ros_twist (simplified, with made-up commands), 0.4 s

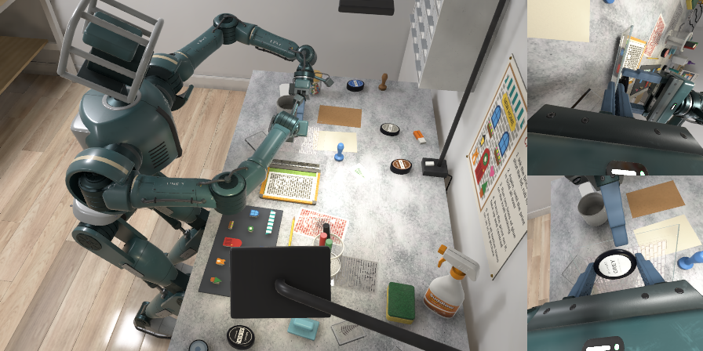R 453 246 103, 0 70 -71, 100 0 1, 69. L 470 289 117, 2 -71 -70, 1 -70 71, 4. Base. Camera 590 -864 1086, -14 67 -73, 98 19 -2

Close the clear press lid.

right_twist: {linear: {x: -0.082, y: 0.000, z: 0.000}, angular: {x: 0.00, y: 0.00, z: 0.00}}
right_gripper: {position: 0.062}
left_twist: {linear: {x: 0.000, y: 0.000, z: 0.000}, angular: {x: 0.00, y: 0.00, z: 0.00}}
left_gripper: {position: 0.000}
cmd_vel: {linear: {x: 0.000, y: 0.000}, angular: {z: 0.000}}
